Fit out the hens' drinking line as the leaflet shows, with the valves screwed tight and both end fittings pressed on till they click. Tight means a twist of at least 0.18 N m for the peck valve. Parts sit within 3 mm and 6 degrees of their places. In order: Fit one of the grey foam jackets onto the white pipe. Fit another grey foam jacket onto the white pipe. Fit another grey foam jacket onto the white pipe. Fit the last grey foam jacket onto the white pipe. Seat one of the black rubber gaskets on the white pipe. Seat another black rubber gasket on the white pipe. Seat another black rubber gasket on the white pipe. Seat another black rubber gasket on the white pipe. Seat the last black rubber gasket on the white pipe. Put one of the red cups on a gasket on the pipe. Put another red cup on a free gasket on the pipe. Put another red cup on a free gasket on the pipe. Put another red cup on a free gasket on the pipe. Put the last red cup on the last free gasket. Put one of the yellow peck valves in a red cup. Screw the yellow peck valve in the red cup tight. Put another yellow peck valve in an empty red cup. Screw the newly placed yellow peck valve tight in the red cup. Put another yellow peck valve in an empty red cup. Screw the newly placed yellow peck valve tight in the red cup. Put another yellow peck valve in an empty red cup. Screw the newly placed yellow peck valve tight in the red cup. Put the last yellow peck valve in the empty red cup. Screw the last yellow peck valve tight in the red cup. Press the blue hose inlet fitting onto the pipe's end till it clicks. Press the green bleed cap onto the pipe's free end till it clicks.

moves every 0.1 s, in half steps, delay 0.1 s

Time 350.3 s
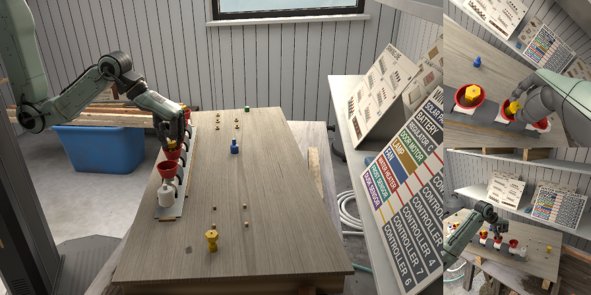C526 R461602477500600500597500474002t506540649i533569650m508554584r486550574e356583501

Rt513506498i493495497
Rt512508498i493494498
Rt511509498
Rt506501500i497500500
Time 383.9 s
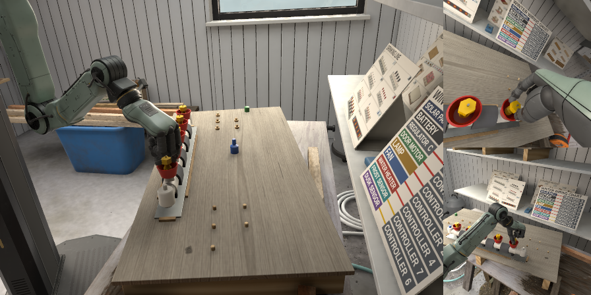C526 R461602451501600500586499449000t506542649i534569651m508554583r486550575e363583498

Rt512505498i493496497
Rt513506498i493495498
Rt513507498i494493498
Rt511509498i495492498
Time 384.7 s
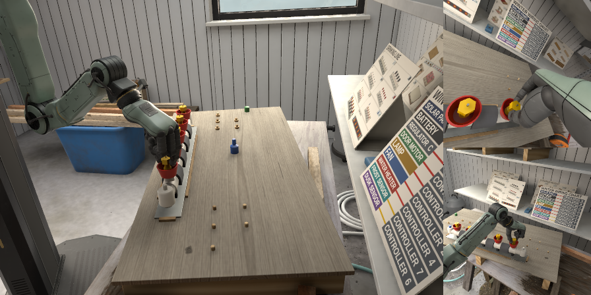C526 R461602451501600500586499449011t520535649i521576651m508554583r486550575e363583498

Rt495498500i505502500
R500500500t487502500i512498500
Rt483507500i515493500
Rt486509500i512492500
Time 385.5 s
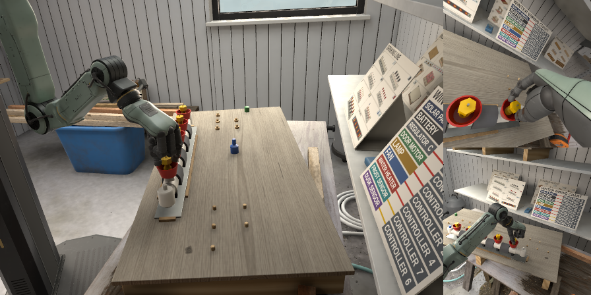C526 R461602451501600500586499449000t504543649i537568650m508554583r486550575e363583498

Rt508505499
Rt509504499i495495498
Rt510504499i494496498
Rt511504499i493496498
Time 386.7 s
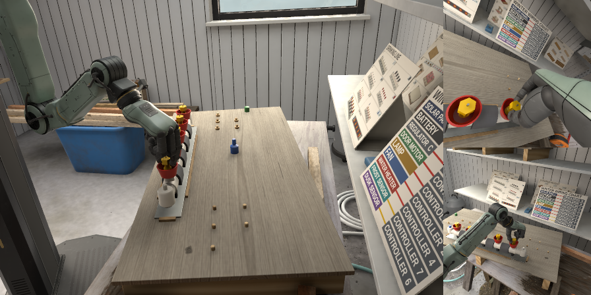C526 R461602451501600500586499449013t521534649i521577650m508554583r486550575e363583498

Rt490500500i509500500
Rt484505500i515495500
Rt485509500i515492500
Rt492509500i508492500
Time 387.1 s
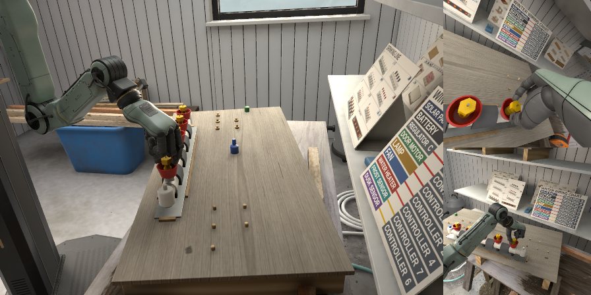C526 R461602451501600500586499449014t511533649i530578650m508554583r486550575e363583498

Rt500509499i500492499
Rt506509499i495491498
Rt507509499i494491498
Rt508505500i496495499
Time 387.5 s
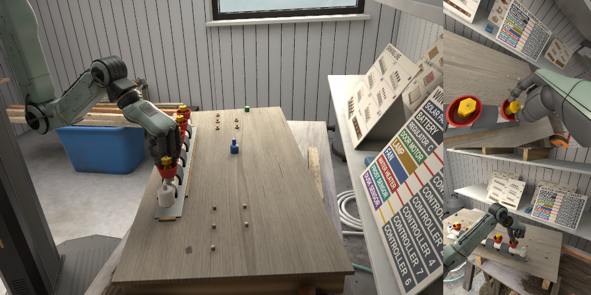C526 R461602451501600500586499449000t504543649i537568650m508554583r486550575e363583498

Rt509504499i496495498
Rt510504499i495496498
Rt511504498i494496497
Rt512505498i493496497
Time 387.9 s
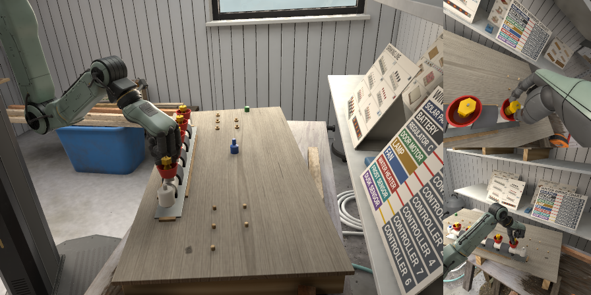C526 R461602451501600500586499449002t507541649i534570650m508554583r486550575e363583498

Rt512506498i493495497
Rt512508498i493493498
Rt511509498i495492498
hold
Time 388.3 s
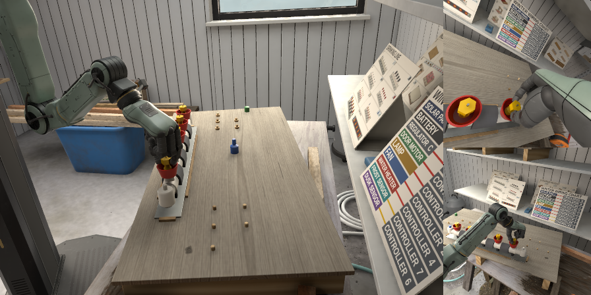C526 R461602451501600500586499449010t515536649i524575650m508554583r486550575e363583498

Rt504499500i498501500
Rt502496499i499504499
Rt500497499i500503499
Rt493499500i506501500
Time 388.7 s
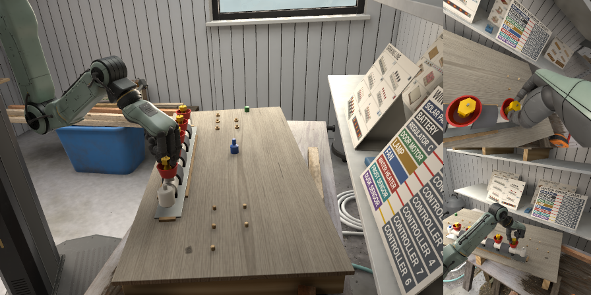C526 R461602451501600500586499449013t521533649i520578650m508554583r486550575e363583498

Rt486503500i513497500
Rt484507500i516493500
Rt488509500i511492500
Rt497509500i503492500
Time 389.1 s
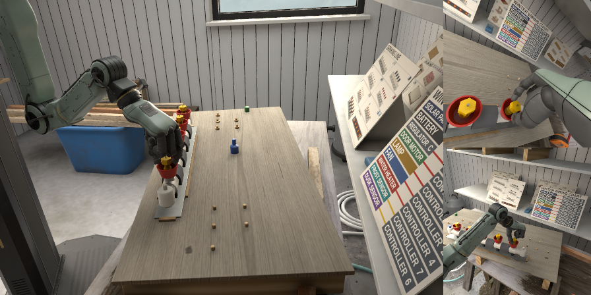C526 R461602451501600500586499449011t508535649i534576650m508554583r486550575e363583498

Rt505509499i497491498
Rt508509499i494490498
Rt508506500i495494499
Rt508505500i496495498
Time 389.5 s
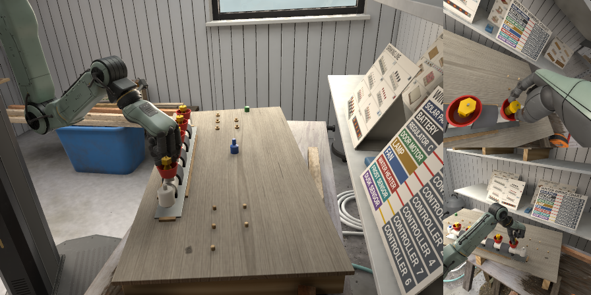C526 R461602451501600500586499449000t505543648i536568650m508554583r486550575e363583498

R500502500t509504499i495496497
R500502500t510504498i494496497
Rt512505498i494496497
Rt512506499i493495498
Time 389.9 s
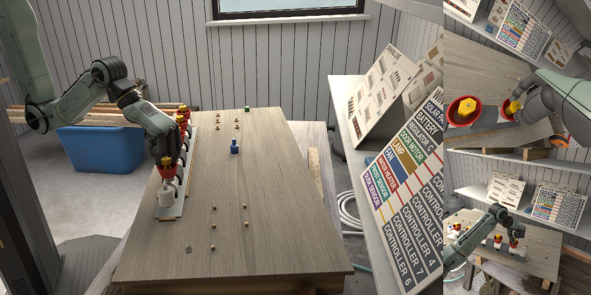C526 R461602451501600500586499449004t508540648i532571650m508554583r486550575e363583498

Rt512507498i493494498
Rt512508498i494492498
Rt510509497
Rt506500500i498500500
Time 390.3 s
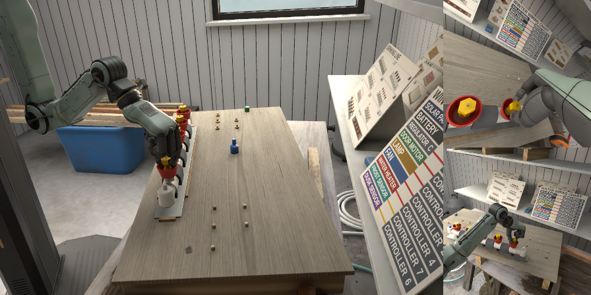C526 R461602451501600500586499449011t516535649i523576651m508554583r486550575e363583498

Rt504498500i499503500
Rt502497500i499504500
Rt496498499i504502499
Rt488501499i511499499
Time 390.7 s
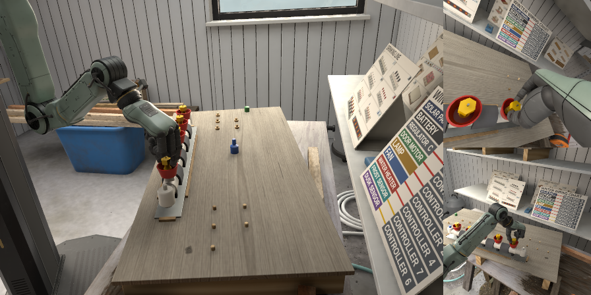C526 R461602451501600500586499449014t522533649i520578651m508554583r486550575e363583498

Rt483506500i515495500
Rt485508500i513492500
Rt493509500i506492500
Rt502509500i499491499
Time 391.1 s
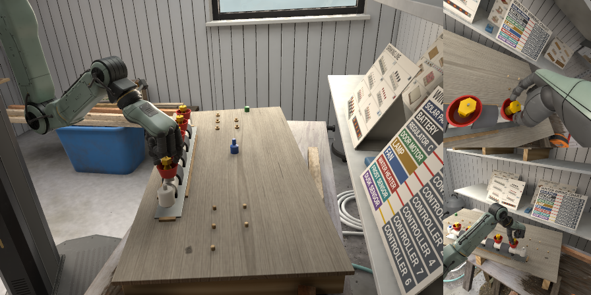C526 R461602451501600500586499449008t505537649i537574650m508554583r486550575e363583498

Rt507509499i495491498
Rt509506500i495493498
Ri496495498
Rt509504499i496495498
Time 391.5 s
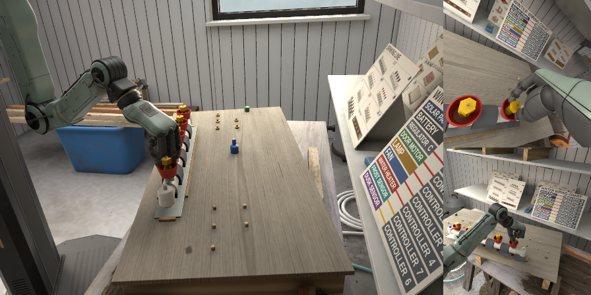C526 R461602451501600500586499449000t505543649i536568650m508554583r486550575e363583498

Rt510504499i495496498
Rt511504499i493496498
Rt512505498i493495497
Rt513506498i493494497
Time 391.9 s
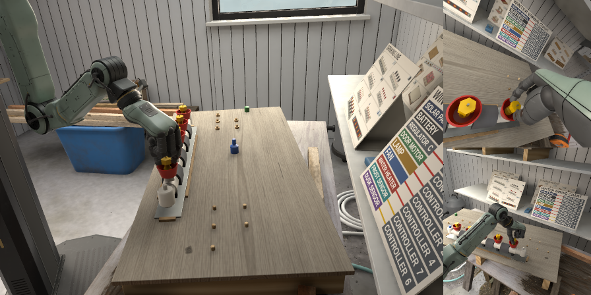C526 R461602451501600500586499449005t509539649i531571650m508554583r486550575e363583498

Rt512508497i494493497
Rt511509498i495492498
Rt506501500i496500500
Rt504499500i498502500
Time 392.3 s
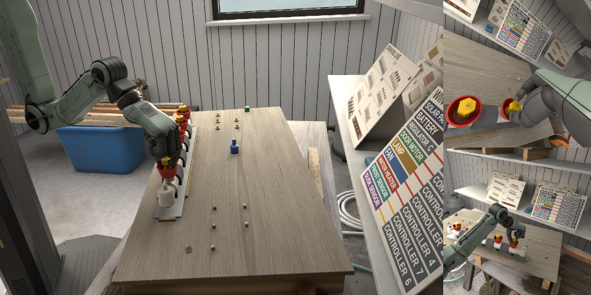C526 R461602451501600500586499449011t518535649i522576650m508554583r486550575e363583498

Rt502497499i499504499
Rt499497499i502503499
Rt492499500i508501500
Rt485504500i514496500
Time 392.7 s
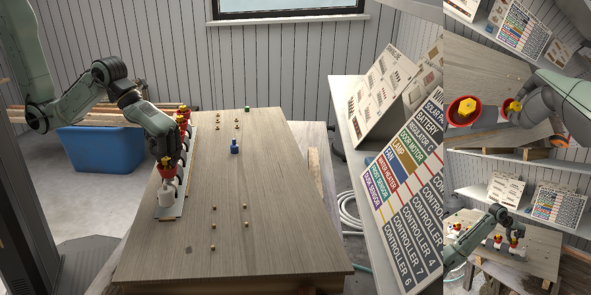C526 R461602451501600500586499449015t521532648i521579650m508554583r486550575e363583498

Rt484508500i515492500
Rt489509500i509491500
Rt498509500i501492500
Rt506509499i496491498
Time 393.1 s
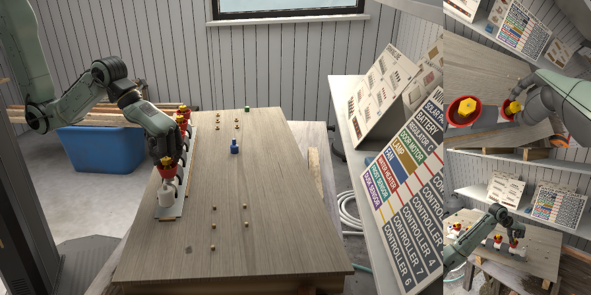C526 R461602451501600500586499449006t503539649i538572650m508554583r486550575e363583498

Rt508509499i494491498
Rt508505500i496494499
Rt508504500i496495498
Rt509504499i495496497
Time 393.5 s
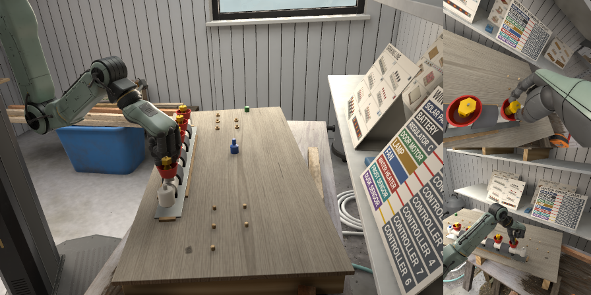C526 R461602451501600500586499449000t505543649i535568651m508554583r486550575e363583498

Rt511504498i494496497
Rt512505498i493496497
Rt512506498i493495497
Rt512507498i493493498
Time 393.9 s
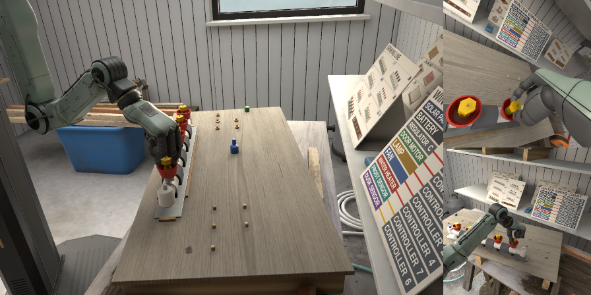C526 R461602451501600500586499449006t510538648i530573650m508554583r486550575e363583498

Rt511509498i495492498
Rt510510498
Rt505500500i499500500
Rt503497500i499503500
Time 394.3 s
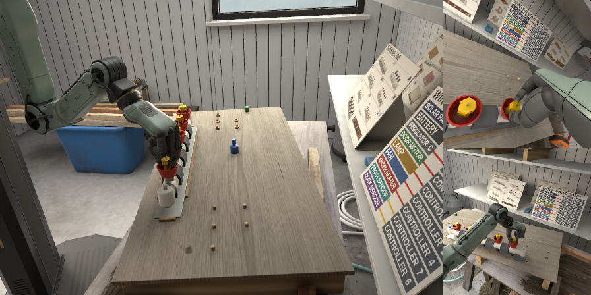C526 R461602451501600500586499449011t519535649i521576650m508554583r486550575e363583498

Rt501497499i499504499
Rt495498499i505502499
Rt487502500i512498500
Rt484506500i516494500
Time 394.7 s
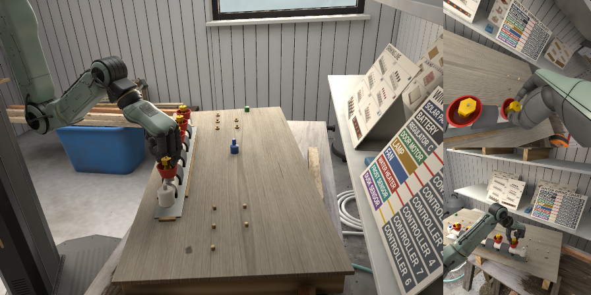C526 R461602451501600500586499449015t520532648i522579650m508554583r486550575e363583498

Rt486509500i512492500
Rt495509500i505492500
Rt503509500i498491499
Rt508509499i494490498
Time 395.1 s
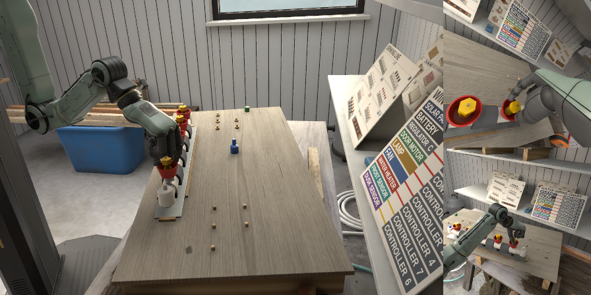C526 R461602451501600500586499449003t502540649i539571650m508554583r486550575e363583498

Rt509506499i495494498
hold
Rt509504500i496496498
R500500500t510504499i494496498
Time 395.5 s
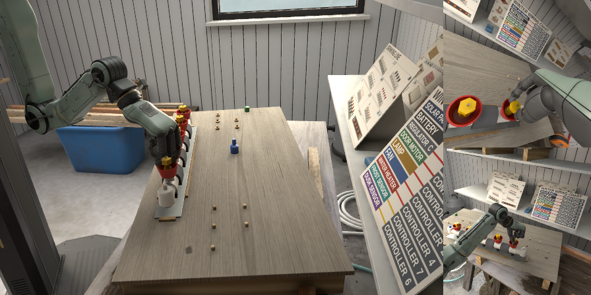C526 R461602451501600500586499449000t505542648i535568650m508554583r486550575e363583498

Rt511504499i493496498
Rt513505498i493495497
Rt512507498i493494497
Rt512508497i494493497
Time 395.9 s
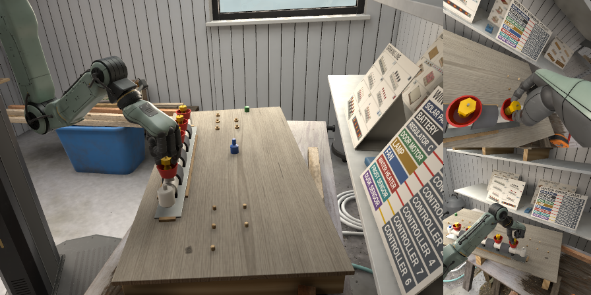C526 R461602451501600500586499449007t511537649i528573651m508554583r486550575e363583498

Rt510510498
Rt506501500i497500500
Rt504498500i499502500
Rt503497499i499504500
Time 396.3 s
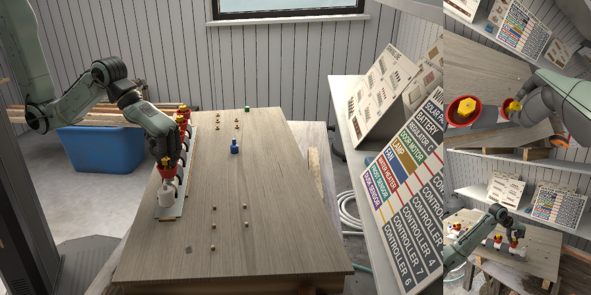C526 R461602451501600500586499449012t519535649i521576650m508554583r486550575e363583498

Rt498497499i503503499
Rt490500500i509500500
Rt484505500i515495500
Rt484509500i514492500
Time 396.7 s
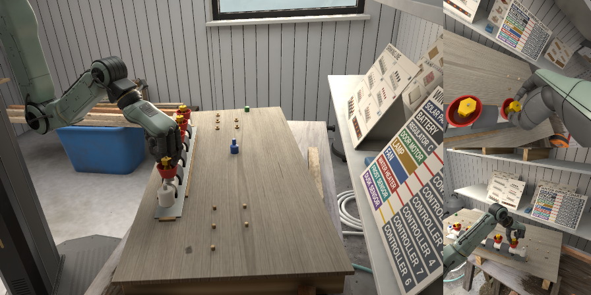C526 R461602451501600500586499449016t518532648i525579650m508554583r486550575e363583498

Rt491509500i507492500
Rt500509500i500492499
Rt506509499i495491498
Rt508509499i495491498
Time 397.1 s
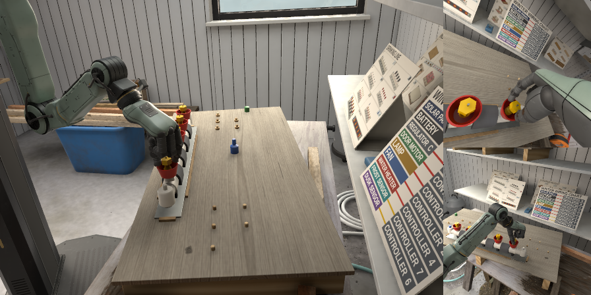C526 R461602451501600500586499449001t503542649i538570650m508554583r486550575e363583498

Rt508505500i496494499
Rt509504499i496495498
Rt510504499i495496498
Rt511504498i494496497
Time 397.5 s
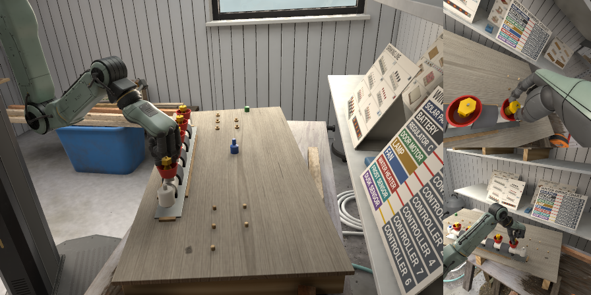C526 R461602451501600500586499449000t506542649i535568650m508554583r486550575e363583498

Rt512505498i493496497
Rt513506498i493495497
Rt512508498i493493498
Rt511509498i495492498
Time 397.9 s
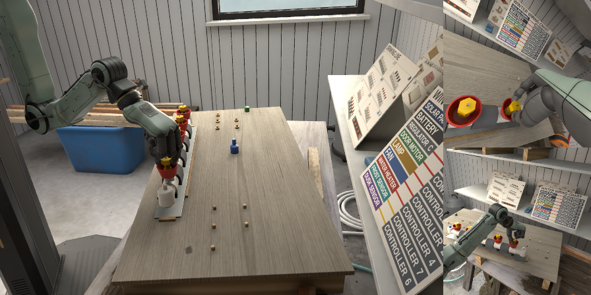C526 R461602451501600500586499449008t513537649i527574650m508554583r486550575e363583498

hold
Rt504499500i498501500
Rt503496500i499504500
Rt501497499i501504499
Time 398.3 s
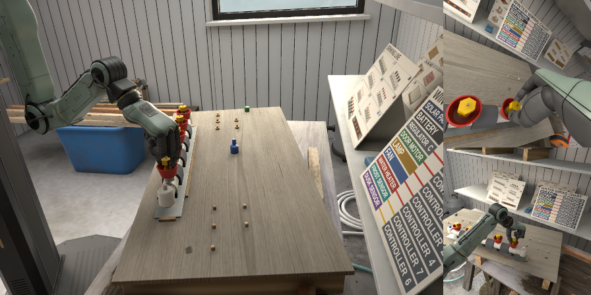C526 R461602451501600500586499449012t520535649i521576651m508554583r486550575e363583498

R500502500t493499499i506501499
Rt486503500i513497500
Rt483507500i515493500
Rt488509500i511492500
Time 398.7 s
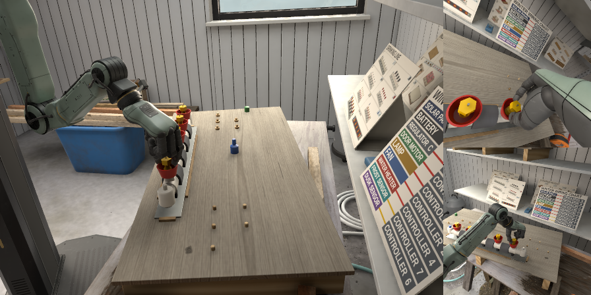C526 R461602451501600500586499449015t514533649i528578650m508554583r486550575e363583498

Rt497509500i503492500
Rt505509500i497491499
Rt508509499i494490498
Rt508506499i495494498
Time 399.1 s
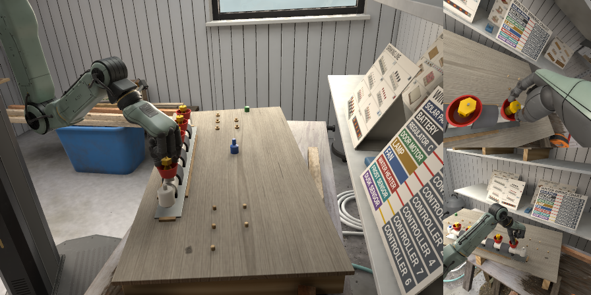C526 R461602451501600500586499449000t504543649i537568650m508554583r486550575e363583498

Rt508505499i496495498
Rt509504499i495496497
Rt510504499i494496498
Rt511505499i493496498
